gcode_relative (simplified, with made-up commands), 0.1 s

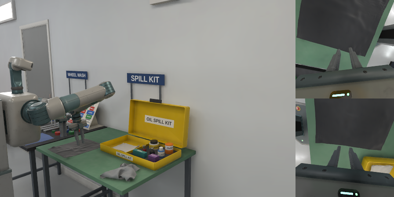R 461 -4 84, 10 -2 -99, 99 0 10, 32. L 471 265 84, -9 -15 -98, -89 -44 15, 32. Base. Camera -503 -1559 697, 73 66 -16, 67 -74 -1

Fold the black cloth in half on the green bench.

T1 G91 G1 X6.5 Y0.3 Z1.7 A0.1 B0.7 C0.0 S34.9
T2 G91 G1 X5.4 Y-0.8 Z1.8 A1.1 B-0.8 C-3.2 S34.9
